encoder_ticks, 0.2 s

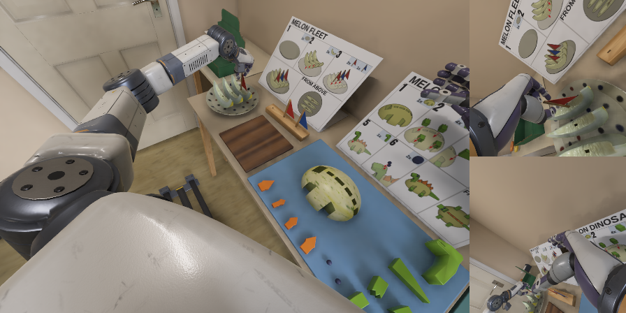R joints 36 46 -22 117 -127 34 -82, 601 -141 349, 30 95 -4, 95 -30 3, 96, tips 15 -12 123, 21 106 124, 4 106 125, -13 107 122, -28 104 102. L joints 68 46 -60 65 63 -50 -15, 748 394 117, 22 25 -94, -90 43 -9, 9, tips 15 -30 124, 15 -64 126, 6 -44 74, -10 -40 66, -21 -39 60. Torso joints 618. Base. Camera 111 37 558, 48 30 -83, 53 -85 0
2455,2573,1794,3379,605,2434,1110,96,15,-12,123,21,106,124,4,106,125,-13,107,122,-28,104,102,2819,2575,1362,2783,2759,1480,1875,9,15,-30,124,15,-64,126,6,-44,74,-10,-40,66,-21,-39,60,618,0,0,2048

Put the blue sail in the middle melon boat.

2454,2574,1794,3380,605,2434,1110,96,15,-12,123,21,106,124,4,106,125,-13,107,122,-28,104,102,2837,2581,1368,2796,2761,1454,1878,9,15,-30,124,15,-64,126,6,-44,74,-10,-40,66,-21,-39,60,618,0,0,2048
